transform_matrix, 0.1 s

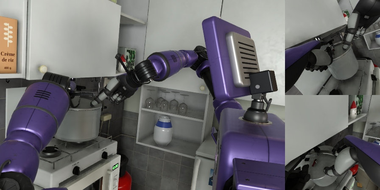R 756 -285 234, 67 24 -70, 37 -93 3, 65, tips 31 22 218, 29 149 220, 11 77 120, -17 72 106, -38 70 96. L 810 -139 184, 17 -51 -84, -53 68 -51, 0, tips 56 -145 148, 44 -247 175, 10 -71 111, -17 -66 103, -38 -66 96. Camera 164 842 478, 29 -95 -15, -95 -31 10
right matrix: 0.648 0.367 0.667 0.756 0.279 -0.930 0.241 -0.285 0.709 0.030 -0.705 0.234; gripper: 0.065; thumb: 0.031 0.022 0.218; index: 0.029 0.149 0.220; middle: 0.011 0.077 0.120; ring: -0.017 0.072 0.106; little: -0.038 0.070 0.096
left matrix: -0.834 -0.526 0.169 0.810 -0.531 0.678 -0.508 -0.139 0.153 -0.514 -0.844 0.184; gripper: 0.000; thumb: 0.056 -0.145 0.148; index: 0.044 -0.247 0.175; middle: 0.010 -0.071 0.111; ring: -0.017 -0.066 0.103; little: -0.038 -0.066 0.096

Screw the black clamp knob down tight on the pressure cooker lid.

right matrix: 0.675 0.379 0.633 0.760 0.264 -0.925 0.272 -0.283 0.689 -0.017 -0.724 0.215; thumb: 0.026 0.019 0.218; index: 0.026 0.144 0.220; middle: 0.011 0.077 0.125; ring: -0.017 0.071 0.110; little: -0.037 0.069 0.099
left matrix: -0.834 -0.529 0.155 0.811 -0.533 0.702 -0.472 -0.151 0.140 -0.476 -0.868 0.176; index: 0.051 -0.244 0.178; little: -0.038 -0.066 0.095
